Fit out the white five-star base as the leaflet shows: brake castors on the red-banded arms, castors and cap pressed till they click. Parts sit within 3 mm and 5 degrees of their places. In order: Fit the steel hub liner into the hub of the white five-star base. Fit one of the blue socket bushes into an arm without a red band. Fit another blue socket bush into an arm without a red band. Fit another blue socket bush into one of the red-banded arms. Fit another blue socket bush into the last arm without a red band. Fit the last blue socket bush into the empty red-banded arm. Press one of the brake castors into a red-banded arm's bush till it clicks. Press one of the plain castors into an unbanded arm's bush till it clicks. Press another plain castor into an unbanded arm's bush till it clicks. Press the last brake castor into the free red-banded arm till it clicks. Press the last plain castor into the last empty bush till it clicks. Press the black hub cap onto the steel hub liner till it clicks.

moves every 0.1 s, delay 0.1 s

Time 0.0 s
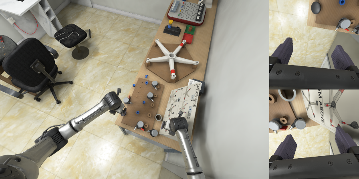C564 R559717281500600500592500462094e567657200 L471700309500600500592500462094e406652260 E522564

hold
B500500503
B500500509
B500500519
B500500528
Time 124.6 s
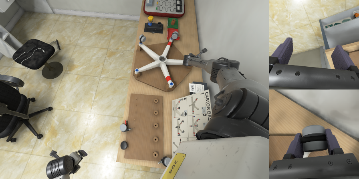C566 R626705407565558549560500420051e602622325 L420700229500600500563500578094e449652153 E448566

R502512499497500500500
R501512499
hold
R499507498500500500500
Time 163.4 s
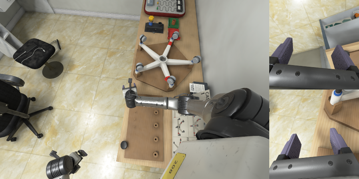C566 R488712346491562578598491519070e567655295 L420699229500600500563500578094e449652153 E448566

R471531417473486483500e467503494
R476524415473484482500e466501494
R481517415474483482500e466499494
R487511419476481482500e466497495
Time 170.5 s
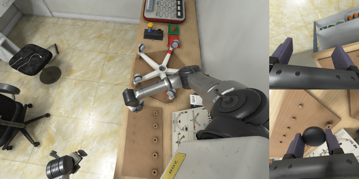C566 R507703307529596497572480566052e570635326 L420699229500600500563500578094e449652153 E448566

hold
hold
hold
hold
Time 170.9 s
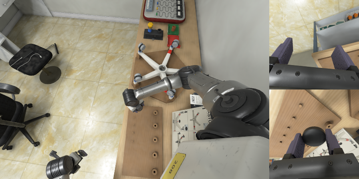C566 R507703307529596497572480566052e570635326 L420699229500600500563500578094e449652153 E448566

R501500502
R504500510500502501500
R509500520501504502500
R516500534502507503500
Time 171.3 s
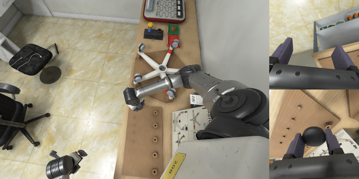C566 R508703310528596497574481565052e571634326 L419699229500600500563500578094e449652153 E448566

R520500545502509504500
R522500551502510505500
R522500551502510505500
R523500551502510505500
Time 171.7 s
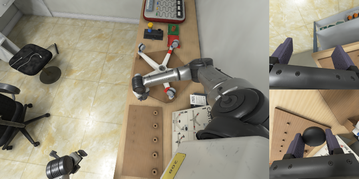C566 R517703330522598496583484553052e581627331 L420699229500600500563500578094e449652153 E448566

R522500551502510505500
R522500552502510505500
R523500552502510504500
R523499552503510504500e509485507
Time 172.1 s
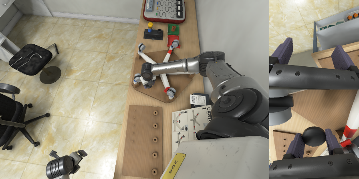C566 R527703352514599496591489540052e589619334 L420699229500600500563500578094e449652153 E448566

R522499551503510505500e506487506
R522499552502510505500
R523500551502510505500
R522500549503509505500
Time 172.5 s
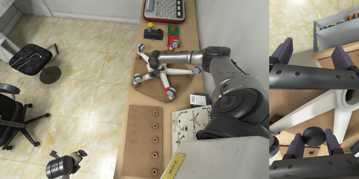C566 R538703375506600497597495525052e592614336 L420699229500600500563500578094e449652153 E448566

R520500546503509504500
R515500536502507503500
R510500525501505502500
R505501512
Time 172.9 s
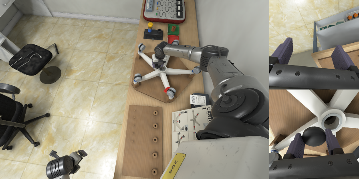C566 R546703393500600500599500513052e589615337 L420699229500600500563500578094e449652153 E448566

hold
hold
hold
R512505499
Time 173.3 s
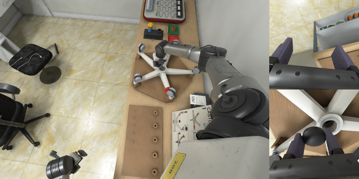C566 R547703394500600500599500512052e588615337 L420699229500600500563500578094e449652153 E448566

R523510498
R527512497
R524511497
R514509498
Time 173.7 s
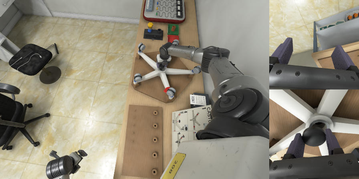C566 R557708393500600500599500512052e592616336 L420699229500600500563500578094e449652153 E448566

R505507499
R500507500
R499506500
R500505500
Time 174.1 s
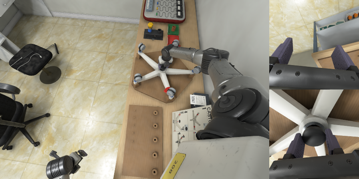C566 R558711393500600500599500512052e590617335 L420699229500600500563500578094e449652153 E448566

R500505500
R500506500
R499506500
R500504500
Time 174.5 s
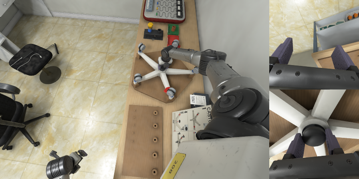C566 R558713393500600500599500512052e589619334 L420699229500600500563500578094e449652153 E448566

hold
hold
R500506500
R500512500
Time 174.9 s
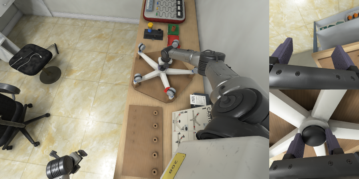C566 R558714393500600500599500512052e588619334 L420699229500600500563500578094e449652153 E448566

R500514500
R500516499
R500516498
R500514498
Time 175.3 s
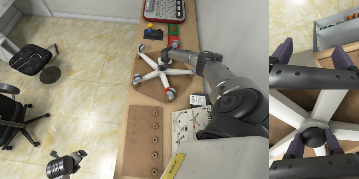C566 R558715394500600499599500511052e586621334 L420700229500600500563500578094e449652153 E448566

R500508498
R500503498
R500502498
hold
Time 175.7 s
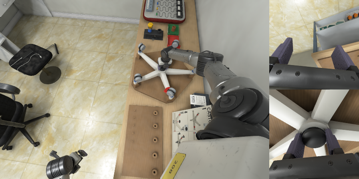C566 R558715393500600500599500511052e587621334 L420699229500600500563500578094e449652153 E448566

hold
hold
R500500498
R500498498
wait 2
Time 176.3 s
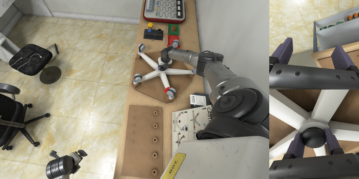C566 R558715393500600500599500511052e587621334 L420699229500600500563500578094e449652153 E448566

R500499498500499500518
hold
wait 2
R501500500
hold
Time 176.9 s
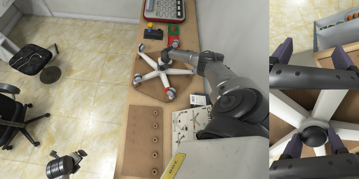C566 R558715393500600500599500512068e588620334 L420699229500600500563500578094e449652153 E448566

hold
hold
R500489500500500500524
R499477499
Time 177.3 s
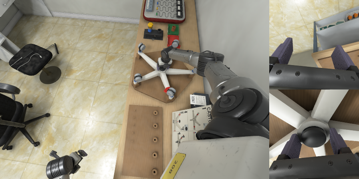C566 R558715393500600500599500512070e587620334 L420699229500600500563500578094e449652153 E448566

R500463496e528469508
R499455489
R498454480
R496458473
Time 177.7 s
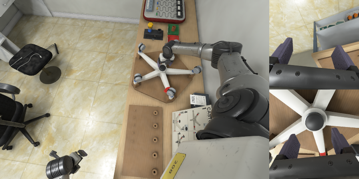C566 R557697390500600501599500512081e599608337 L420699229500600500563500578094e449652153 E448566

R496468476
R498478484
R499489492
hold
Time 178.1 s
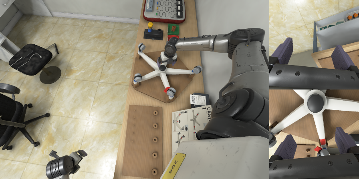C566 R556685381500600501599500512094e608593338 L420699229500600500563500578094e449652153 E448566

hold
hold
hold
hold
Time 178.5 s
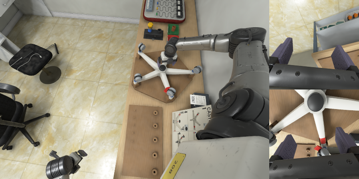C566 R556685381500600500599500512094e608592338 L420699229500600500563500578094e449652153 E448566

hold
hold
hold
hold
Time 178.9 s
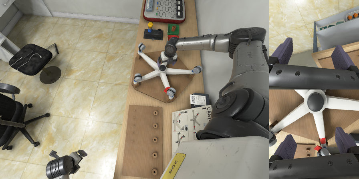C566 R556685381500600500599500512094e608592338 L420699229500600500563500578094e449652153 E448566

done
